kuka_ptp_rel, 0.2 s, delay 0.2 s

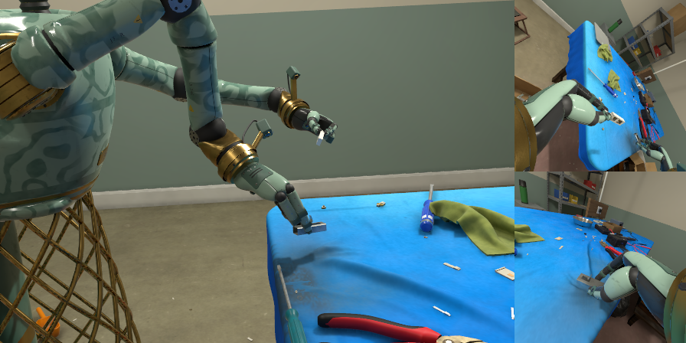R joints 121 -11 22 114 70 65 23, 438 -154 48, 52 1 -86, 31 -93 18, 6, tips 13 27 104, 13 53 105, 6 37 57. L joints 57 39 124 45 -38 -62 19, 514 146 106, -14 -99 1, -88 13 46, 0, tips 13 -33 105, 14 -45 106, 5 -37 56. Torso joints 594. Camera 353 -910 381, 3 95 -31, 100 -5 -5

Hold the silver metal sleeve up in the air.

R: PTP_REL {A1 -1.88, A2 -0.37, A3 -0.03, A4 1.84, A5 -8.25, A6 4.81, A7 0.75}
R: GRIP(0.0)
L: PTP_REL {A1 -0.05, A2 -0.17, A3 0.03, A4 -0.35, A5 0.03, A6 -0.12, A7 -0.24}
L: GRIP(0.5)
SET_torso({t1 1.0})
